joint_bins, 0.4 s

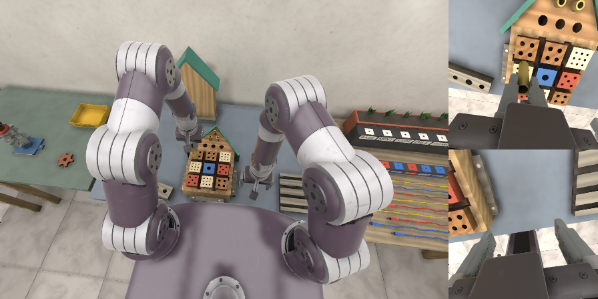R joints -24 28 47 107 0 -3 24, 298 -82 977, 0 0 -100, 0 -100 0, 94. L joints -1 34 28 101 -1 17 2, 418 182 1027, -1 0 -100, -1 -100 0, 18. Torso joints 903. Base. Camera 8 8 1761, 49 5 -87, 11 -99 0

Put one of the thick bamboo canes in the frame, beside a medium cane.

128 128 128 128 128 128 128 254 95 165 107 77 128 163 161 0 128 128 128 128
